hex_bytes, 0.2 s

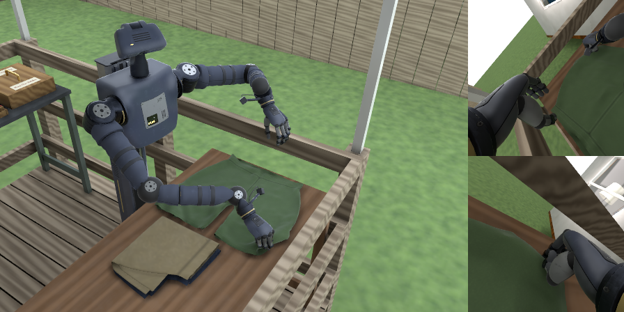R 142 1207 1088, 18 97 -19, 66 -26 -71, 0, tips 21 44 80, 18 48 125, 6 44 75, -10 40 66, -22 38 60. L 177 979 1462, 5 100 -7, -59 9 80, 50, tips 15 -14 124, 21 -79 125, 4 -80 126, -12 -80 122, -27 -81 109. Base. Camera 1224, 1 59 81, 100 -2 0

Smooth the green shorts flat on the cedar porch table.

7FE7FB816800800800FFF8008008008008008008008008008008008008008008008008008008008008007A0800800800800800800800800800800800800800800800800800800
